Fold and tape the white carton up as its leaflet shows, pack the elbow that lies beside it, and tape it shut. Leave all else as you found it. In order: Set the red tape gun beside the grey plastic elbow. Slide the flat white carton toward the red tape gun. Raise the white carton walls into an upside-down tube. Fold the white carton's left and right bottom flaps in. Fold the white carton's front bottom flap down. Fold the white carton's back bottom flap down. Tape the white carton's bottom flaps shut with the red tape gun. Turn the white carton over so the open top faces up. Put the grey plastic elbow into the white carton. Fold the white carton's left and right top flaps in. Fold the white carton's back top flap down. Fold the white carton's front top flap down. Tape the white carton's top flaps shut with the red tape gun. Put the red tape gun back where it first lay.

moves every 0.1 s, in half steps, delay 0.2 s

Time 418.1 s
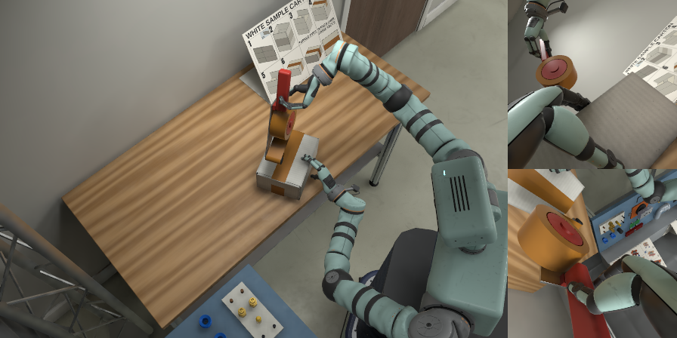C560 R515758458405526515502555417000t538536599i513550606m504539601e605782473 L538838445439545565531589468078t513506605i518415605m504415605e551822339

R535500560507500497500
R540502557507502497500t489516494i503483494m500498499
R549506548507502497500
R559512537505500497500
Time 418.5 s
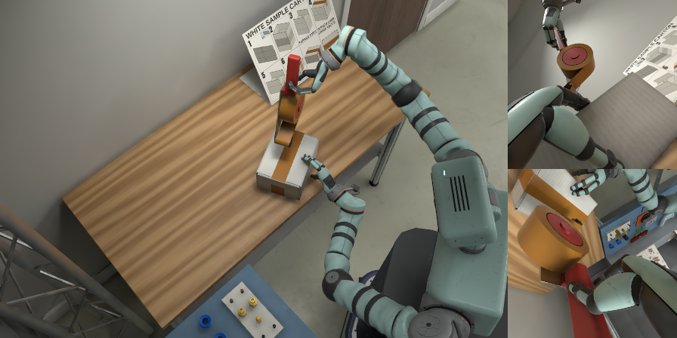C560 R523759472405527517502559419000t538536599i513550606m504539601e612781476 L538838445439545565531589468078t513506605i518415605m504415605e551822339

R570518529e559520513 Li500512501
R577522524502500498500
R580524520
R582526519 Lm500510501
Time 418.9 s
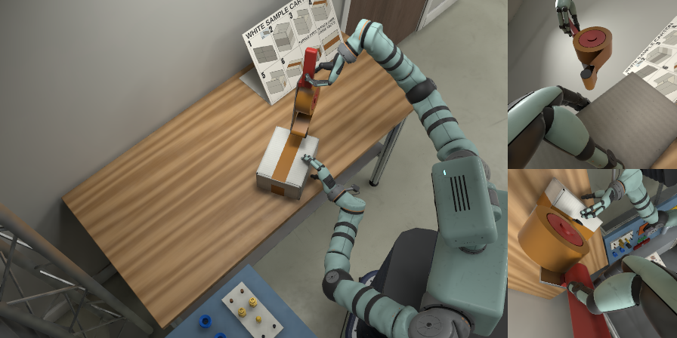C560 R537763481405527518503561421000t538536599i513550606m503539601e624783479 L538838445439545565531589468078t513506605i518416605m504416605e552822339

R582524519502498498500
R580524520 Li500511502
R576526520
R568528517501500496500
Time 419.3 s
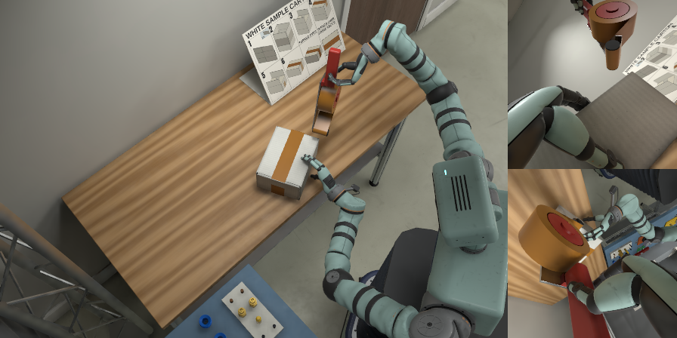C560 R555769486405527518503563422000t538536599i513550606m503539601e642789481 L538838445439545565531589467078t513506605i518416605m503415605e552822339

R553532512 Li500512503
R533538507
R518542503
R506544501 Lm500511500
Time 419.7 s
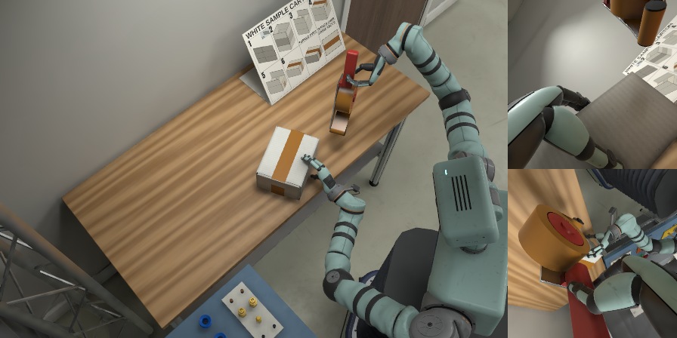C560 R568776490406528518504563422000t538536599i513550606m503539601e653796479 L538838445439545565531589467078t513506605i518415605m503415605e552822339

R502544498
R500546498e496548485
R500534498e494536489 Li500512502
Re499514496
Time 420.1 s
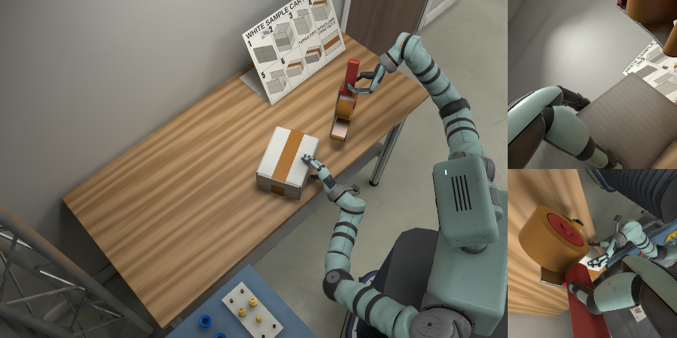C560 R570787490406528518504563422000t538536599i513550606m503539601e656805476 L538838445439545565531589467078t513506605i518415606m503415605e552822339

R501498496
Rm501497498
R500496498502500500500
hold
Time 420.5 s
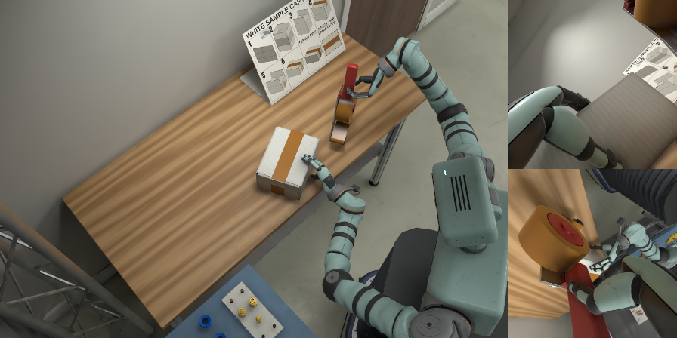C560 R570790490406528518504563422000t538536599i513550606m503539601e655809475 L538838445439545565531589467078t513506605i518415606m503415605e551822339

hold
R479508515507500495500
R459518532516498490500
R452522537518498489500 Lm501510501
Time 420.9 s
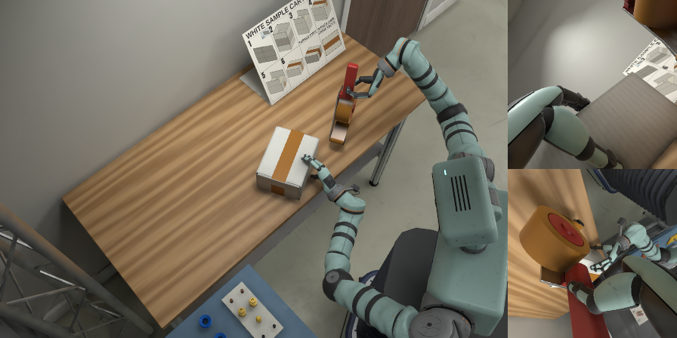C560 R569791491406528518504564423000t538536599i513549606m504539601e655809475 L538838445439545565531589467078t513506605i518416606m503416605e551822339

R452522535516500488500
R458518526506506485500
R463514518497510481500 Li500512501
R467514515493512481500
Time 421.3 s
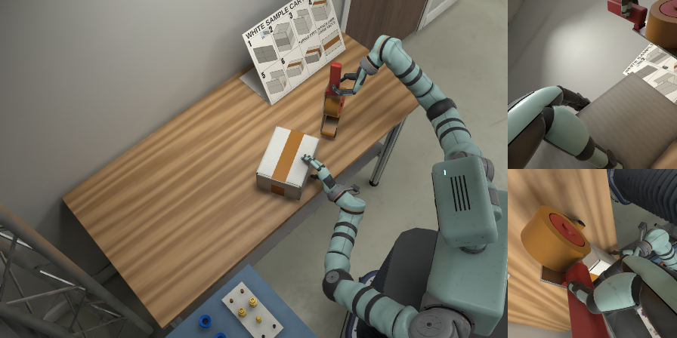C560 R558797499409535521511571430000t538536599i513549606m504539601e646806477 L538838445439545565531589468078t513506605i518415605m504415605e551822339

R469512515491516480500
R475508520489522480500
R482506524489526482500t479517495i503478491m500499501
R486506526488528484500 Li500511502m500511500
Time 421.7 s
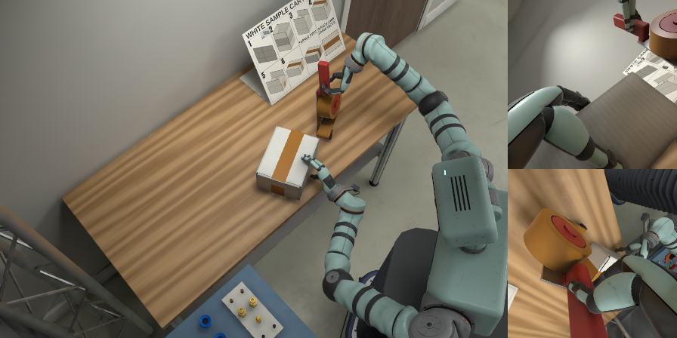C560 R551801503417549527514564424000t539537599i513549606m504538600e638800479 L538838445438545565531589468078t513506605i518416605m504415605e551822339

R486506526488528484500
R486506526488528484500t479519493i501477490
R484504528490528484500 Li500512503
R484504528490528484500
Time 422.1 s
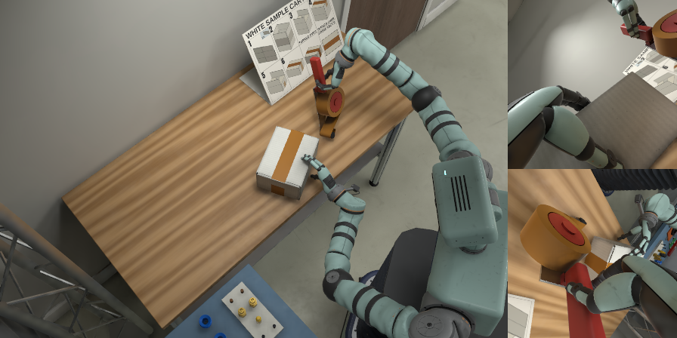C560 R548803510431562536505554416000t538534600i515549606m504538602e631794479 L538838445439545565531589467078t513506605i518415605m503415605e551822339

R488504526490528484500
R498506524490528488500
R510508524489528492500
R517510523489526492500t480523492i499478490
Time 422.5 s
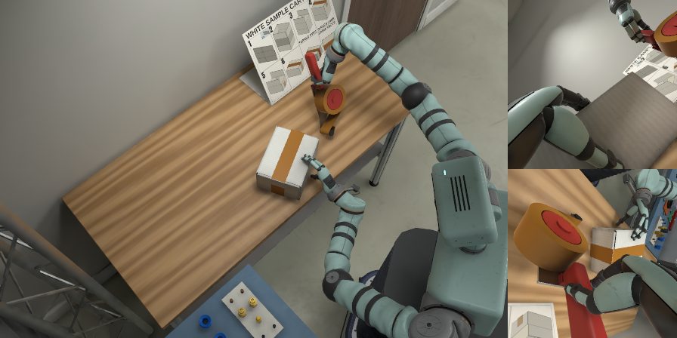C560 R545806516447573542492545411000t538533600i517549607m504538602e622789478 L538838445439545565531589467078t513506605i518415606m503415605e551822339

R517510523489526492500
R517510523489526494500
R517510523489526494500 Li500512502
R517510523489526492500
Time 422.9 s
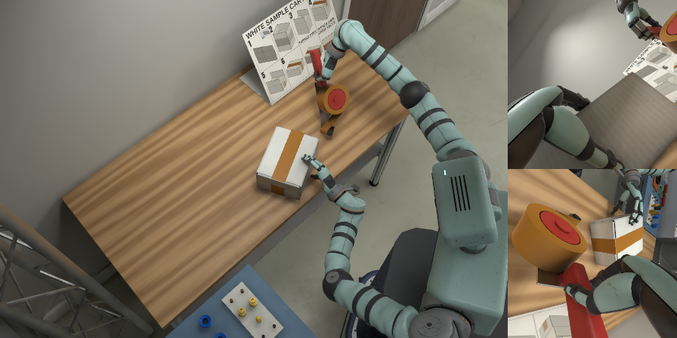C560 R548809522460580544476537410000t538532601i517549607m504537602e620787478 L538838445439545565531589467078t513506605i518415606m503415605e551822339

R517510521489526492500
R517510521489526494500
R517510521489526494500
R527514518486528496500 Lm501510501
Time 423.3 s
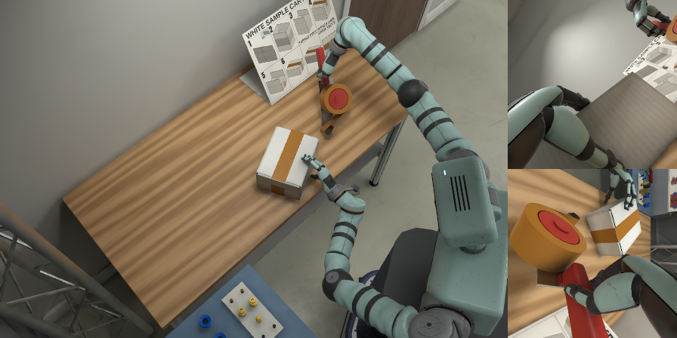C560 R552812527472586542459529413000t538532601i517549607m504538602e618785478 L538838445439545565531589468078t513506605i518415606m503415605e551822339

R537516512484528500500t482524492 Li500512501
R543520511482530501500
R545522511482530499500
R543522511482530499500
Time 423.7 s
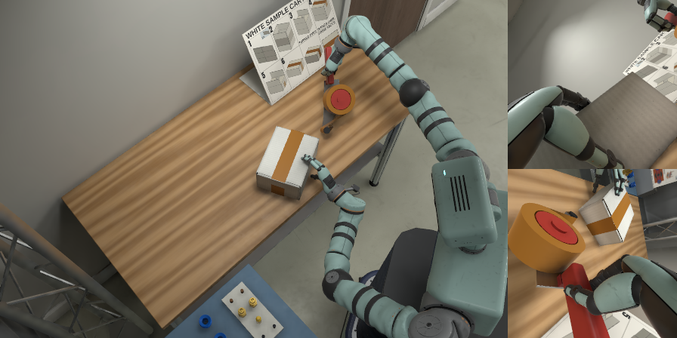C560 R559816532481591536442519421000t538531601i517549607m504538602e619784478 L538838445439545565531589467078t513506605i518416605m504415605e551822339

R543522509482530501500
R543522509482530501500 Li499511502
R543522509482528501500t483524491
R542524501483526503500 Lm500511501
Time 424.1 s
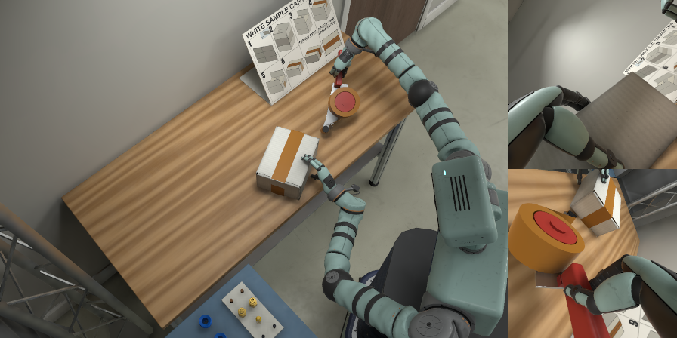C560 R569822534487596526424508435000t538531601i517549607m504538602e627788480 L538838445439545565531589467078t513506605i518416605m504415605e551822339

R542524490485526506500 Li500512503
R541524484485524506500
R541524484485524508500
R539526484485524508500
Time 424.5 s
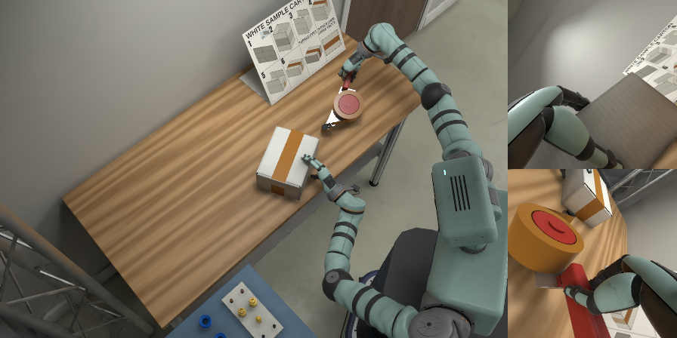C560 R578828534488598516412497452000t538531601i517549607m504538602e638793480 L538838445439545565531589467078t513506605i517415605m503415605e551822339

R539526484485524508500t484524490
R541524486485522508500
R538524488485522508500
R525524494485514508500 Li500512502m500511500
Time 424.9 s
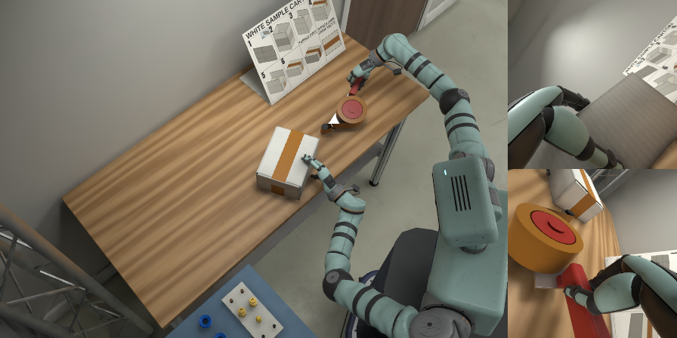C560 R586835531484598507406487470001t538531601i517549607m504539602e654798478 L538838445439545565531589467078t513506605i517415606m503415605e551822339

R512524500487504508500t485525491
R506522503489500508500
R506524503489498508500
R505524505488500510500 Lm501510500
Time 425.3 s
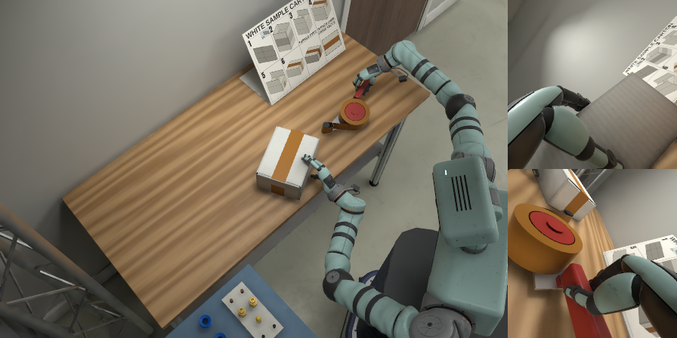C560 R591841531477597499405477480001t538530601i517549607m504539602e660802476 L538838445439545565531589467078t513506605i518416606m503416605e551822339

R506522503489500508500 Li500511501
R502512500t486524491
R500506498
R501504496502500500500 Li500511502
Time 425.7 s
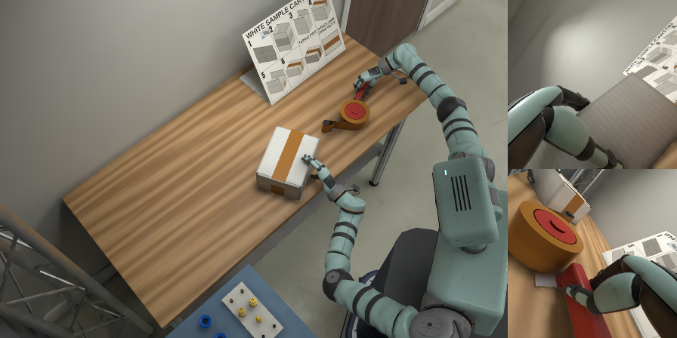C560 R592846531471595490407469482000t538532601i517549607m504539602e654806476 L538838445439545565531589467078t513506605i518416605m504416605e551822339

hold
R500502498
hold
R500496498500500498500
Lm500510501
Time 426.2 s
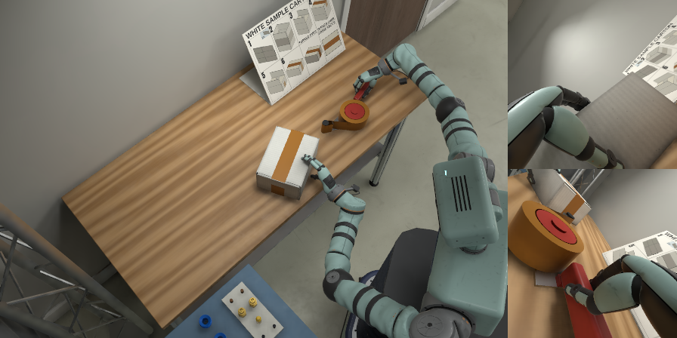C560 R592846531471595490407469482000t539532601i517549607m504538602e653806476 L538838445439545565531589467078t513506605i518415605m504415605e551822339

hold
R500498498
R500496498500500498500
Rt486523491i499477490 Li500512503
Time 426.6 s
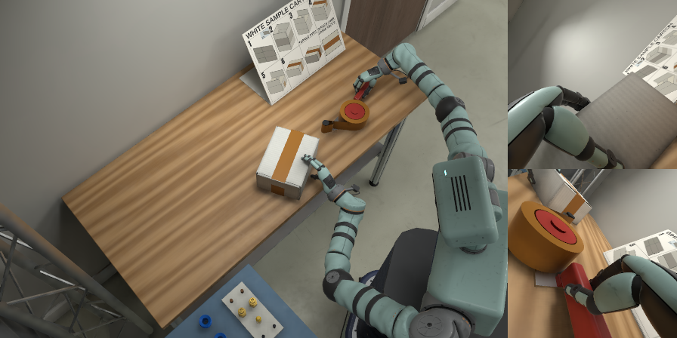C560 R592846531472595489406470482000t539532601i517549607m504538602e653806476 L538838445439545565531589467078t513506605i518415605m504415605e551822339

hold
R500496498500500502500
Rt489522491i500479491
R500498498t496511497i500490497m500499500 Li500512502
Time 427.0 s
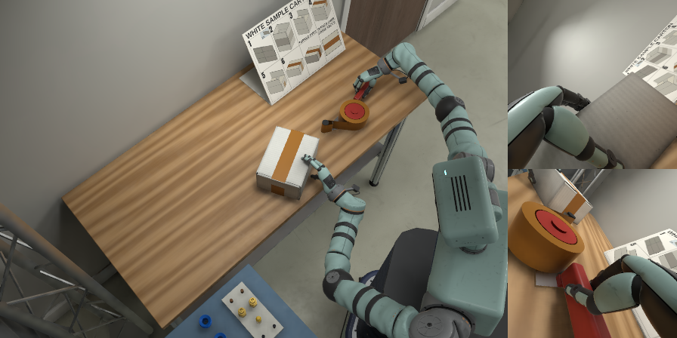C560 R592846531473596489406471482000t538532601i516549607m504538602e653805477 L538838445439545565531589467078t513506605i518415606m504415605e551822339

Rt500499500i501500500m500501500
Ri500501500
Rt499498500i500502500m500502500
Rt498498500m500503500
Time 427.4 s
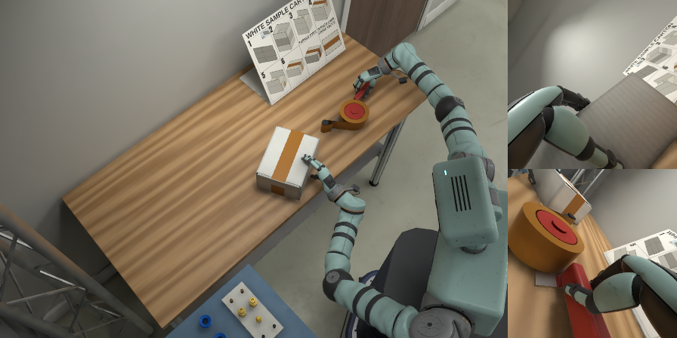C560 R592846531472596489406471482001t540531600i516550607m504539602e652806477 L538838445439545565531589468078t513506605i518415606m503415605e551822339

Rt498497500i500503499m500505500 Li500512501
Rt487490504i500510499m500514502
Rt478482504i501513498m500516502
Rt476476502i501515499m500517502
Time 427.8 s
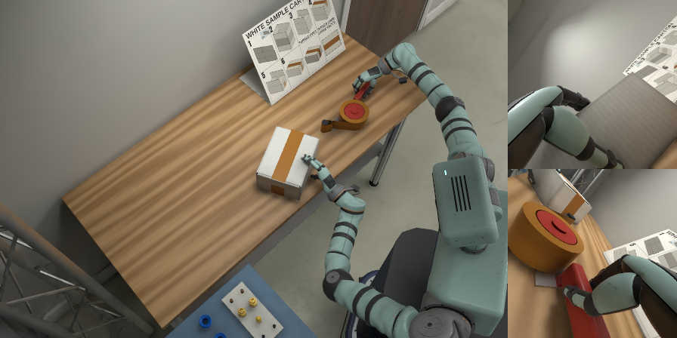C560 R592846531472595489406471482008t538528600i516553606m504543602e653806476 L538838445439545565531589467078t513506605i518416605m504415605e551822339

Rt479473498i501514500m500517502 Lm500511500
Rt481478496m499516501
Rt494494499 Li499511502
Rt503507502
